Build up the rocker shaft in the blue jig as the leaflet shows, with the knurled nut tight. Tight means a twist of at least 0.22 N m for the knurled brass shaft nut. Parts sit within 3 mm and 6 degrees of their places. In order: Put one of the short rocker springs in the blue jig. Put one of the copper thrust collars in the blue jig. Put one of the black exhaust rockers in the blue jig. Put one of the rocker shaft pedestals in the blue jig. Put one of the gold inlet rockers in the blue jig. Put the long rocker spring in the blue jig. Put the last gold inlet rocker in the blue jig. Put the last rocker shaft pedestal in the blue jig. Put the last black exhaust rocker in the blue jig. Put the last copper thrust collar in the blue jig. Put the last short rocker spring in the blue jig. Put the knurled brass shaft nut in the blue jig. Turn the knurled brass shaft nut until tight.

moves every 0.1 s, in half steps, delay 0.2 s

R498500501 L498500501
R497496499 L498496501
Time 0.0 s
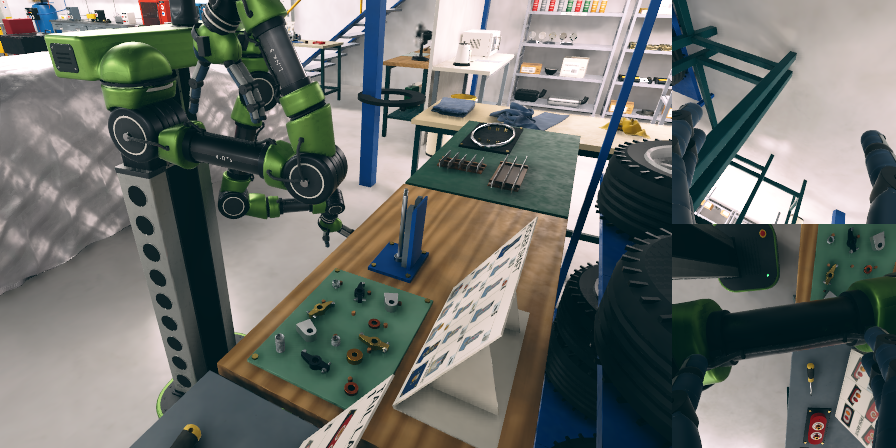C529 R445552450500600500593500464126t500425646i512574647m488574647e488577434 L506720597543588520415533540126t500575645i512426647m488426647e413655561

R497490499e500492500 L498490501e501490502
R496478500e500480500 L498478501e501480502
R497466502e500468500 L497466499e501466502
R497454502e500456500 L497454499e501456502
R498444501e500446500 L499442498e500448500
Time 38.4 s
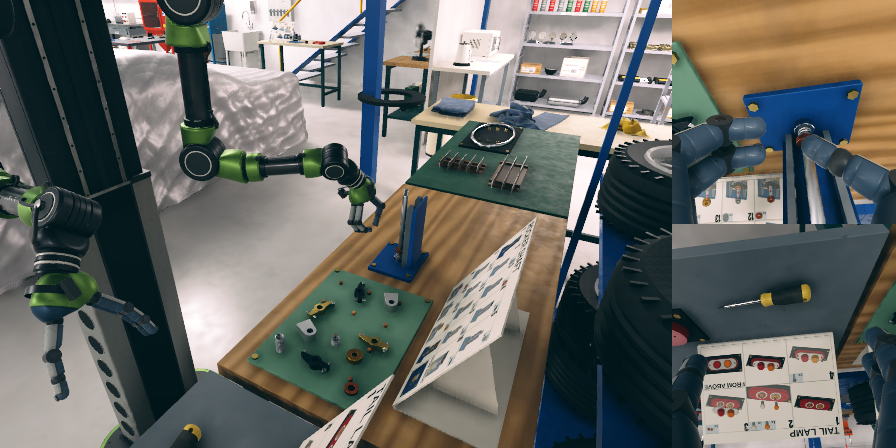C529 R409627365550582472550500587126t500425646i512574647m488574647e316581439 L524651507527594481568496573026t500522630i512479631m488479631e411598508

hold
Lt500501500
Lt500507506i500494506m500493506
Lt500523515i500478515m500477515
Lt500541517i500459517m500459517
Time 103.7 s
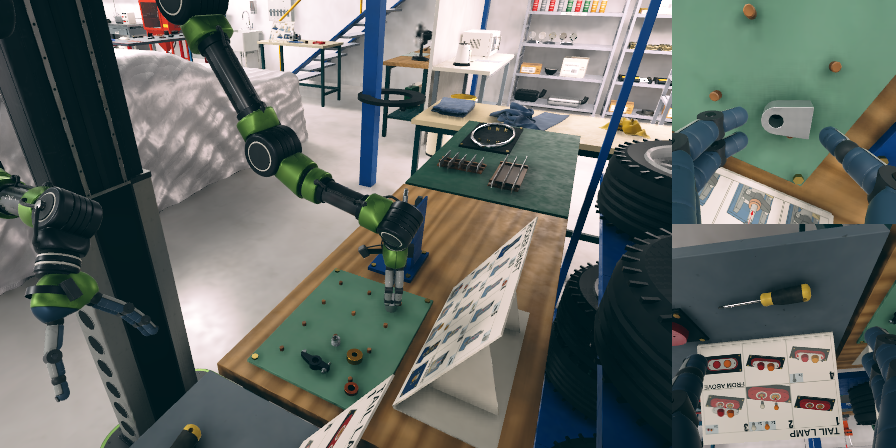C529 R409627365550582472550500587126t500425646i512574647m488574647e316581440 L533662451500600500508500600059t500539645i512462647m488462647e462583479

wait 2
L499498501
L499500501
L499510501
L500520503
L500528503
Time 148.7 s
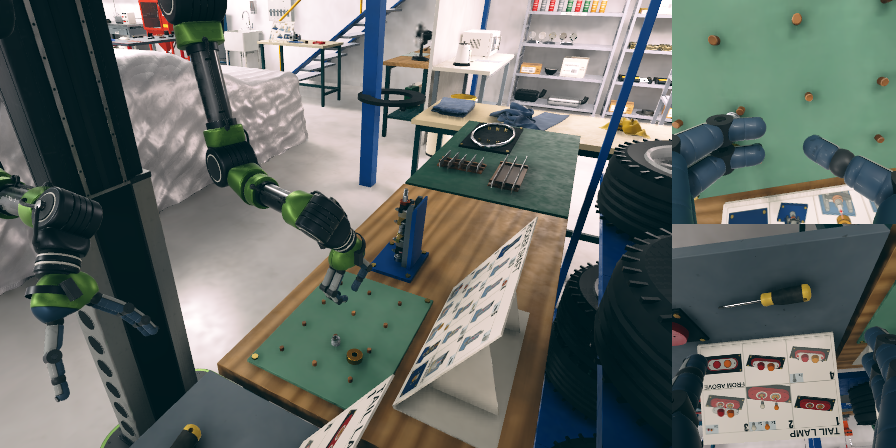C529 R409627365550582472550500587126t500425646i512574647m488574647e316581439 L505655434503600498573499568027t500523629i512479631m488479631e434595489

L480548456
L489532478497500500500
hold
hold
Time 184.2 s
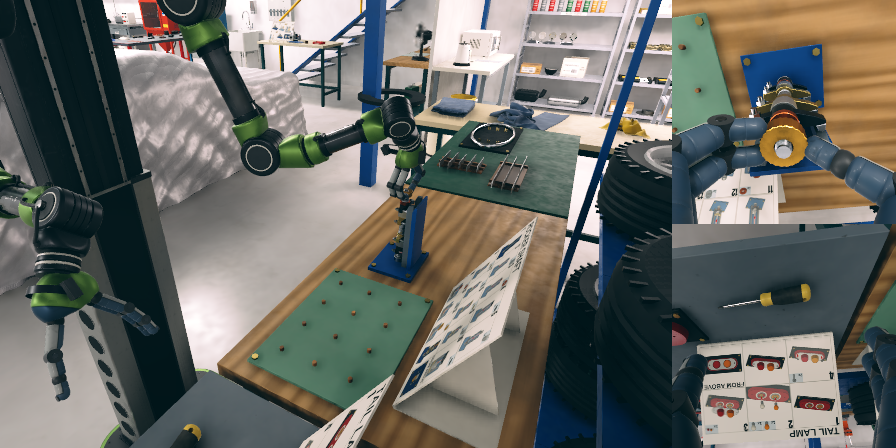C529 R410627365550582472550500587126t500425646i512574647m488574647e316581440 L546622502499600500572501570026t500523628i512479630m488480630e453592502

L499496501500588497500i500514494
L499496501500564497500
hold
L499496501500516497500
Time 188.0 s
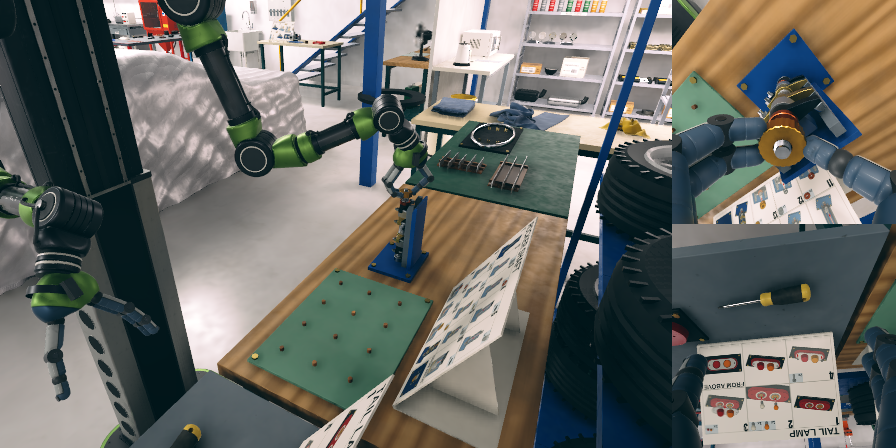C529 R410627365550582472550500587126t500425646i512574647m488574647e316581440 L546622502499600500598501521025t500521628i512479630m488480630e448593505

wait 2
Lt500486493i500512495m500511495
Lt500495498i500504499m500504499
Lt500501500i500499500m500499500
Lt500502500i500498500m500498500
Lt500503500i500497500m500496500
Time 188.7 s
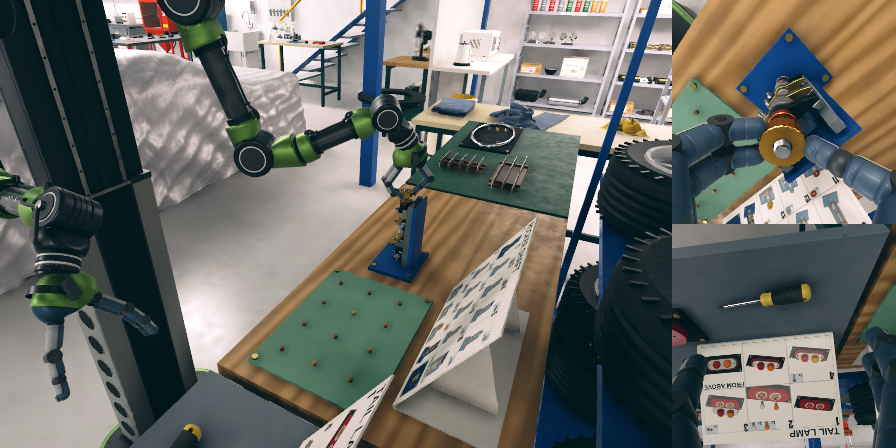C529 R410627365550582472550500587126t500425646i512574647m488574647e316581439 L546622502500600500599500517026t500522629i512479631m488479631e447594505

hold
hold
Li500499500
L497498500500494500500t500501500
L497500500500464500500
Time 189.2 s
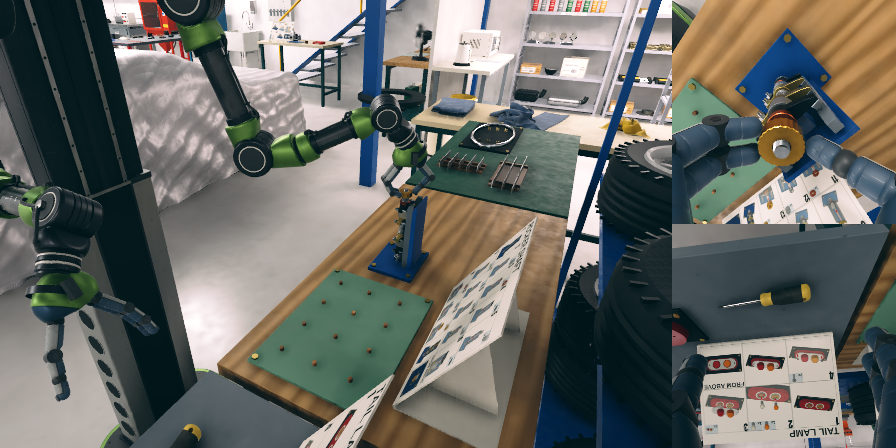C529 R410627365550582472550500587126t500425646i512574647m488574647e316581439 L546622502500600500599500517032t500525629i512476631m488475631e447594505

L497500500499430501500
L497498500499402501500
L497496500500388500500
L497498500501384499500
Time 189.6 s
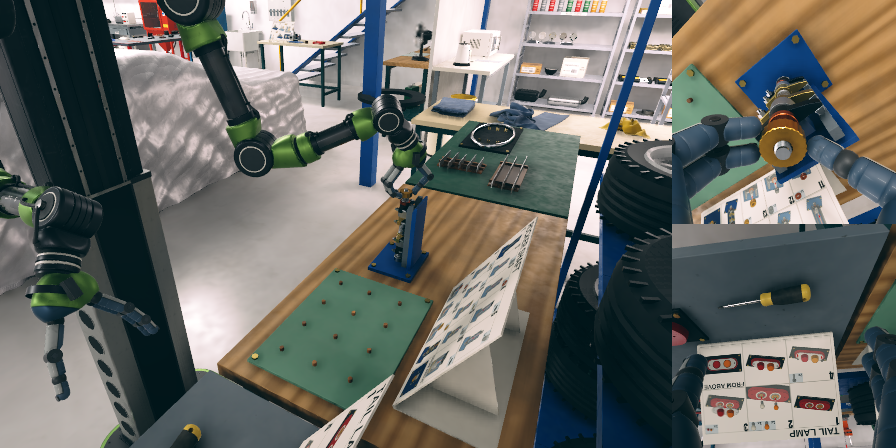C529 R409627365550582472550500587126t500425646i512574647m488574647e316581439 L546622502500600499593500537033t500526629i512475631m488475631e447594505

L499498501503382500500
L499498501503382500500
L499496501503388500500t500496501i500505500m500505500
L500496500501420499500t500495501
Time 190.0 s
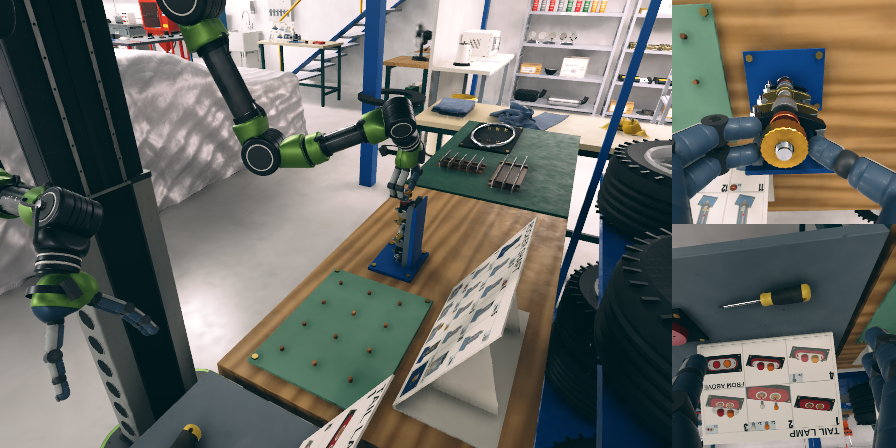C529 R410627365550582472550500587126t500425646i512574647m488574647e316581439 L545622502500600499553501585034t500526629i512475631m488475631e453591502

L500496500500462500500t500495500i500505500m500505500
L499498501500512500500t500500499i500506500m500505500
L497498500500550500500t500498498i500501499m500501499
L497498500500574500500t500491495i500506496m500505497
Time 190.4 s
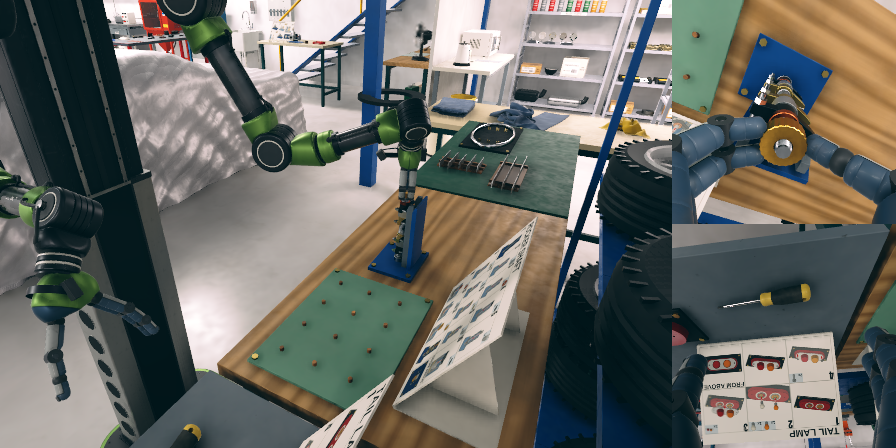C529 R410627365550582472550500587126t500425646i512574647m488574647e316581440 L546622502500600500516500599027t500523630i512479631m488479631e460588500

L497498500500584500500t500483491i500511494m500509495
L499498501501586499500t500482490i500512494m500511494
L497498500501588499500t500482489i500514493m500513493
L497498500501590499500t500481489i500515493m500514493
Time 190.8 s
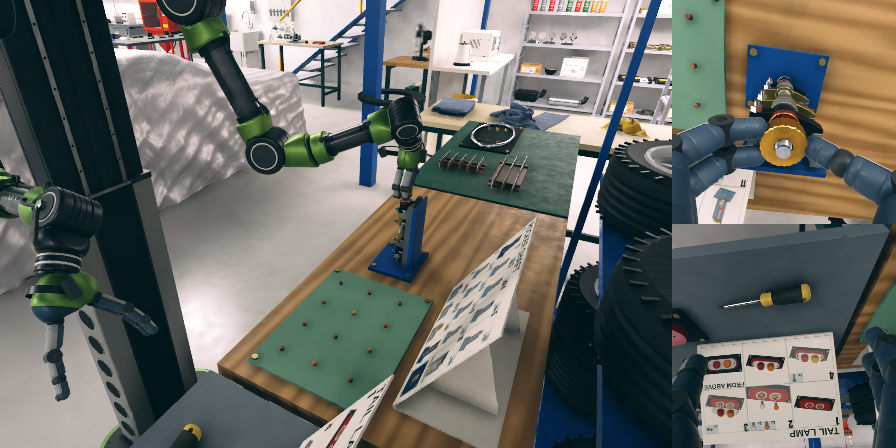C529 R409627365550582472550500587126t500425646i512574647m488574647e316581440 L546622502499600499550501586025t500522629i512479631m488480630e456590501

L497496500500586497500t500482489
L499496501500562497500
L499496501500536497500
hold
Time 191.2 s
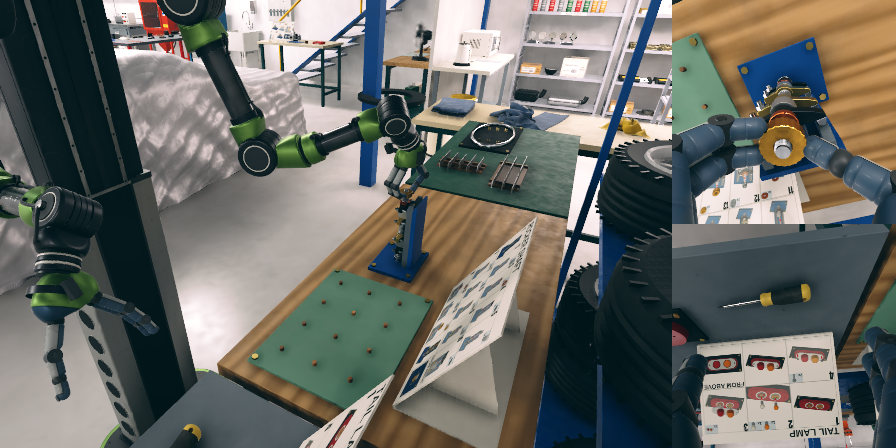C529 R410627365550582472550500587126t500425646i512574647m488574647e316581440 L546622502499600499584501555025t500522629i512479631m488480630e451592503

hold
hold
hold
L497496500501520499500
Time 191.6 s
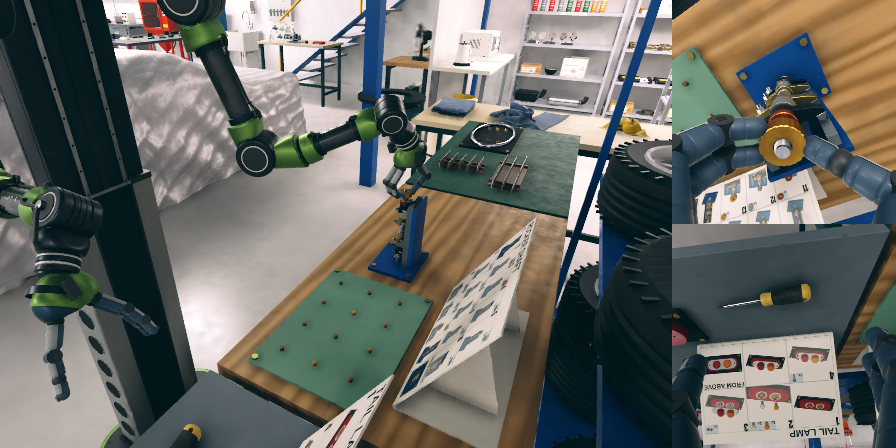C529 R410627365550582472550500587126t500425646i512574647m488574647e316581439 L546622502499600499589501546025t500522629i512479631m488480631e449593504

L497496500501536499500
L497496500500550497500
L497496503500552497500
L497496503500540497500
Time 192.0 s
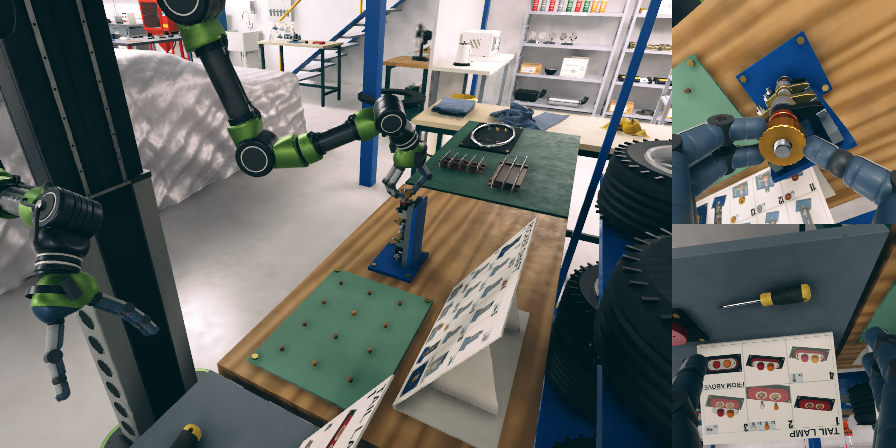C529 R410627365550582472550500587126t500425646i512574647m488574647e316581439 L546622502499600500593501537025t500522629i512479631m488480631e449593504

hold
hold
hold
Lt500482491i500516492
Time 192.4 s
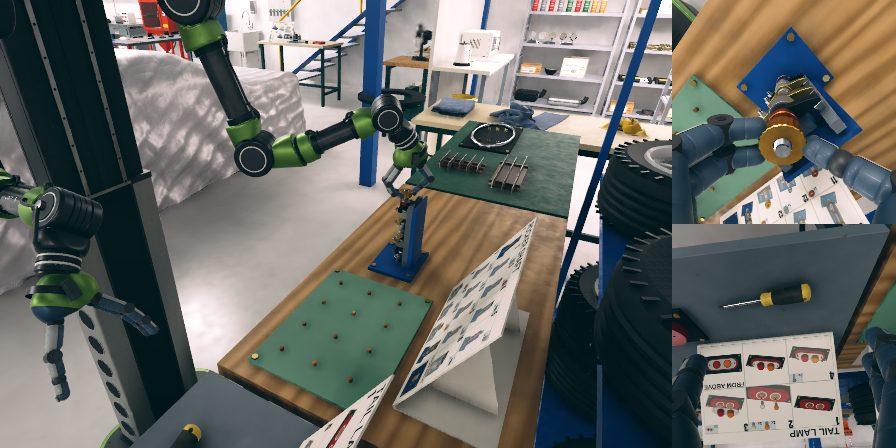C529 R410627365550582472550500587126t500425646i512574647m488574647e316581440 L546622501499600499598501518025t500522629i512479631m488480631e447594505

hold
Lt500486493i500512494m500511494
Lt500495498i500505499m500504499
L497494503t500501500i500499500m500499500
Lt500502500i500498500m500498500
L497492503t500503499i500497499m500496499
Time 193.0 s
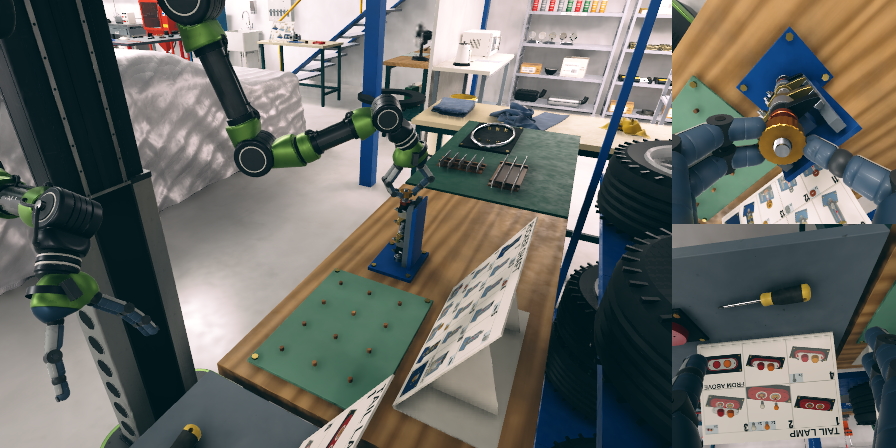C529 R410627365550582472550500587126t500425646i512574647m488574647e316581440 L546622501500600499598501518026t500522629i512478631m488480631e447594505

L497474503499500499500t500504499i500496499m500496499
L493454504496494498500t500504500m500495500
L474438510490486498500t500511505i500489504m500488504
L452436518486476496500t500518516i500482515m500481515
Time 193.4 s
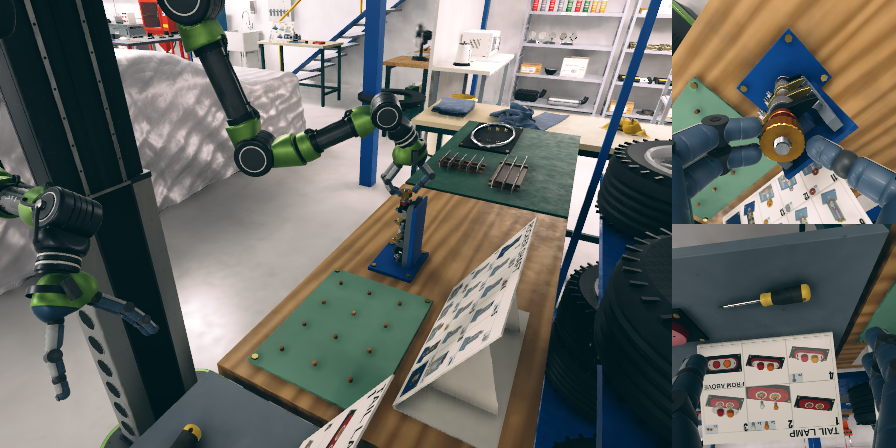C529 R409627365550582472550500587126t500425646i512574647m488574647e316581440 L546620502500600499599500517033t500526629i512475631m488476630e447594505

L427452527483468496500t500515515i500485514m500485514
L412472533482464495500
L401490536481462493500t500505504i500495504m500496504
L398498539481462493500i500497502m500497502
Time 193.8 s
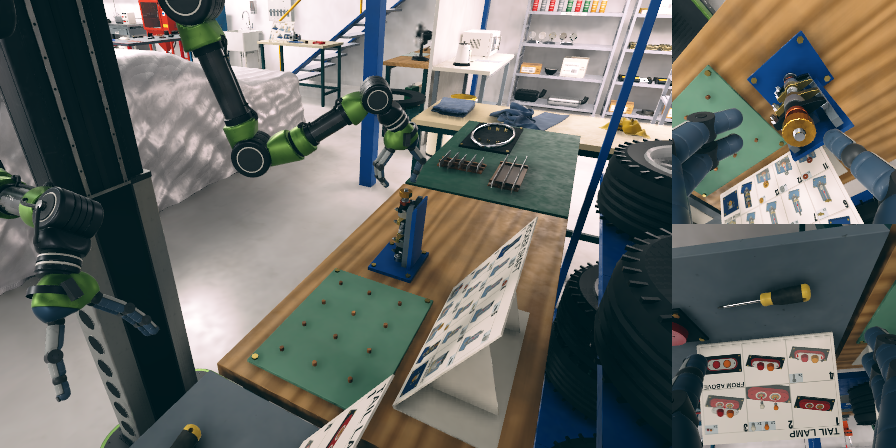C529 R410627365550582472550500587126t500425646i512574647m488574647e316581439 L539611505503600492595499530068t500543643i512458644m488458644e445594506

L404502537482464492500
L410504534483470493500
L426504528488476495500
L442504522492484497500
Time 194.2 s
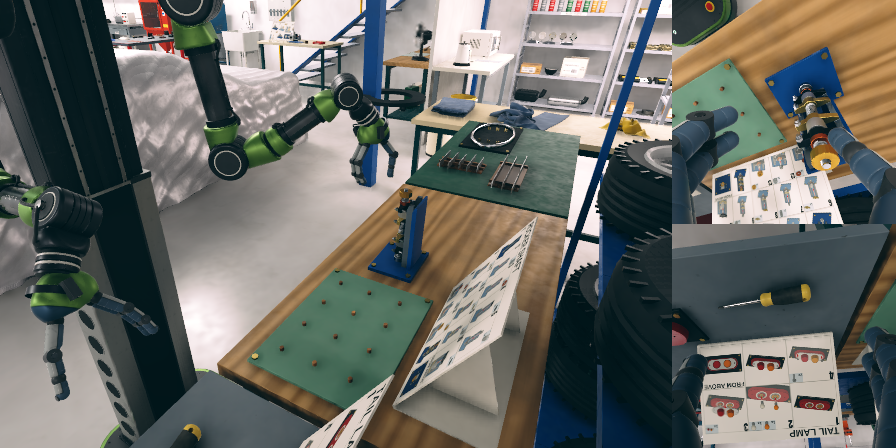C529 R409627365550582472550500587126t500425646i512574647m488574647e316581439 L524611510510598483587499548075t500546645i512454646m488454646e429597508

L464502513
hold
L493500504500498500500
hold
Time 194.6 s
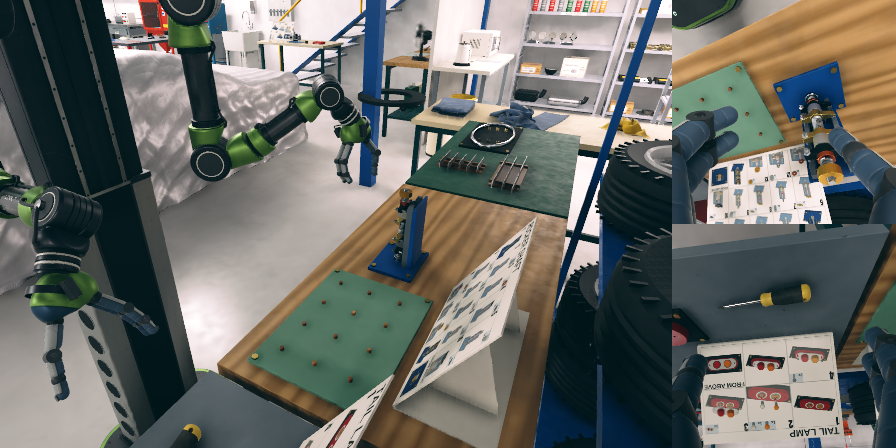C529 R409627365550582472550500587126t500425646i512574647m488574647e316581439 L515611513514597480583500556075t500547645i512454646m488454647e418598507

hold
hold
hold
L499498499
